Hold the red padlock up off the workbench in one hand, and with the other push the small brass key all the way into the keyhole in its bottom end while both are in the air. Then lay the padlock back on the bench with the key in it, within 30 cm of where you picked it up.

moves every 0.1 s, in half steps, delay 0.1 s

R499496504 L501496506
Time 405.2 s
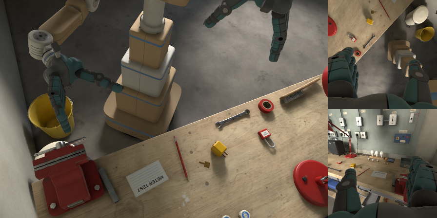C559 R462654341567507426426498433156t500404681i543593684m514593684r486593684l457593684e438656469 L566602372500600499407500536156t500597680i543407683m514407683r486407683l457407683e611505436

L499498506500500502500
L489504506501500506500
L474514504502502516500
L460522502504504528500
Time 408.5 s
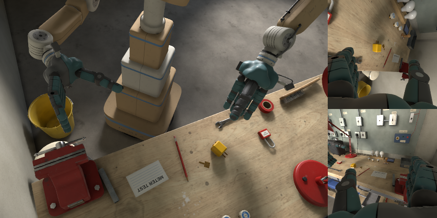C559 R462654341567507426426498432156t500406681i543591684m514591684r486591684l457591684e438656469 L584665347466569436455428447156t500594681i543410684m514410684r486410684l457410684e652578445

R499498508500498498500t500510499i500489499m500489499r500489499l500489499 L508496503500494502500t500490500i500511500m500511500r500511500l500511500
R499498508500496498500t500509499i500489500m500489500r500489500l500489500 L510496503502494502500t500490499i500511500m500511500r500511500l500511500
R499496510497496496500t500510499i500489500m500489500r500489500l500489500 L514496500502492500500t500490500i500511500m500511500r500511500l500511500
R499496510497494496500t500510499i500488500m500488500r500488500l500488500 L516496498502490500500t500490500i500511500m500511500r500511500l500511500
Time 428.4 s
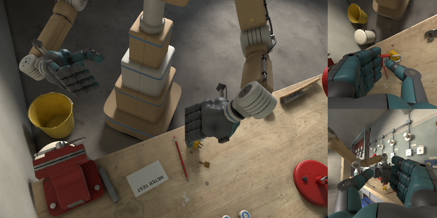C559 R460649370585456471468500405050t500460680i543536684m514536684r486536684l457536684e428651464 L545675332463592510593538498012t500524680i543486683m514486683r486486683l457486683e597633402

L417436544506512546500
L417432544506512546500
L420430546506512546500
L420428546506512546500
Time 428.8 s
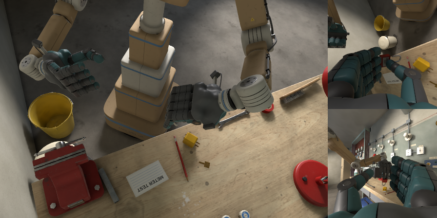C559 R460649370585456471468500405050t500460680i543536684m514536684r486536684l457536684e428651464 L526662341436575518575566492012t500524680i543486683m514486683r486486683l457486683e598634404

L422428545507510548500
L424428547507510548500
L424430547506510546500
L424434547506508544500
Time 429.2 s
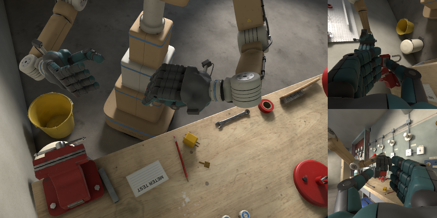C559 R460649370585456471468500405050t500460680i543536684m514536684r486536684l457536684e428651464 L509646350417548527548587490012t500524680i543486683m514486683r486486683l457486683e597637406

L424446545505506536500
L427462539504504528500
L436482531504502518500
L447496526503502508500
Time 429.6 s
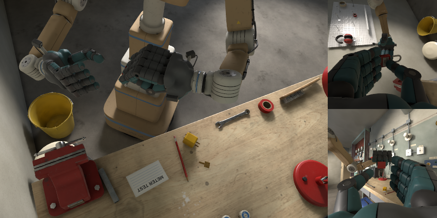C559 R460649370585456471468500405050t500460680i543536684m514536684r486536684l457536684e428651464 L492637359409526531525596491012t500524680i543486683m514486683r486486683l457486683e588643409

L462502517
L475502512
hold
L499496504
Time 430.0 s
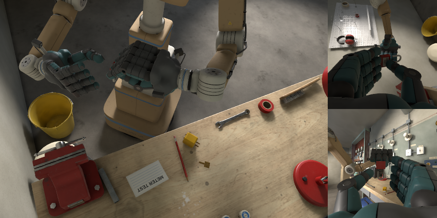C559 R460649370585456471468500405050t500460680i543536684m514536684r486536684l457536684e428651464 L484638362409524532523597492012t500524680i543486683m514486683r486486683l457486683e580647411

hold
hold
Lt500471486
hold
L500498502
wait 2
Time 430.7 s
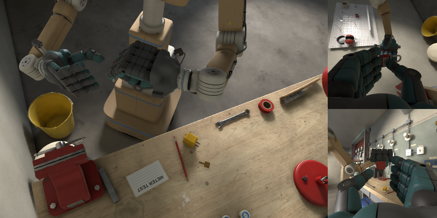C559 R460649370585456471468500405050t500460680i543536684m514536684r486536684l457536684e428651464 L485638361409524532523597492012t500524680i543486683m514486683r486486683l457486683e580647411

L499498504
hold
hold
R508494503
R518490499
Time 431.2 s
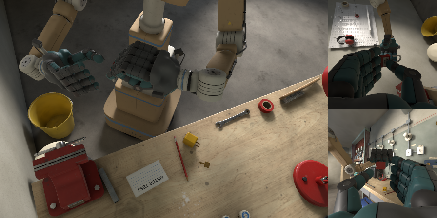C559 R460649370585456471468500405050t500460680i543536684m514536684r486536684l457536684e428651464 L485638362409524532523597492012t500524680i543486683m514486683r486486683l457486683e580647411

R532484498502500502500
R542480496503500504500
R546480494503500504500
R544482494503500504500
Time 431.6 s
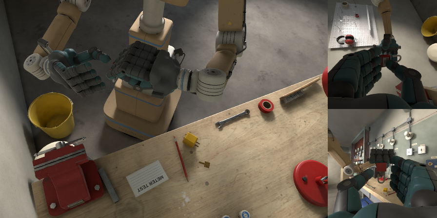C559 R466647368586458470468501405050t500460680i543536684m514536684r486536684l457536684e432653465 L484638362409524532523597492012t500524680i543486683m514486683r486486683l457486683e580647411

R534484495
R522486497
R512490500
R506492501
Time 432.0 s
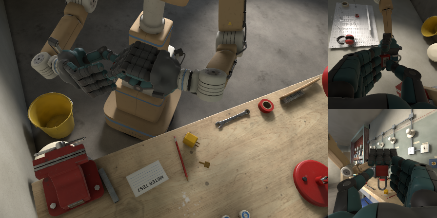C559 R474644366586460470468501405050t500460680i543536684m514536684r486536684l457536684e437654465 L485638362409524532523597492012t500524680i543486683m514486683r486486683l457486683e580647411

hold
hold
Rt500503500i500497500m500497500r500497500l500497500
Rt500505500i500495500m500495500r500495500l500495500
Ri500495500m500495500r500495500l500495500
